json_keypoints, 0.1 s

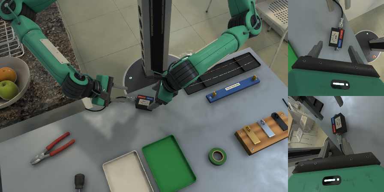R 494 -314 958, -5 73 -68, 76 -42 -50, 40. L 541 -201 955, -24 -44 -87, -88 47 0, 81. Camera 1005 -329 1740, -52 10 -85, 26 96 -4
{"right": {"points": [499.6, -401.3, 1040.1, 471.1, -301.1, 973.3, 517.0, -326.3, 943.2]}, "left": {"points": [569.1, -148.6, 1059.1, 496.3, -177.3, 955.0, 585.4, -225.0, 954.9]}}

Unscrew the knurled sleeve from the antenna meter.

{"right": {"points": [499.5, -391.9, 1022.0, 474.8, -293.9, 952.7, 513.1, -314.9, 927.6]}, "left": {"points": [564.8, -157.0, 1041.0, 499.0, -189.5, 937.0, 574.0, -229.6, 936.8]}}
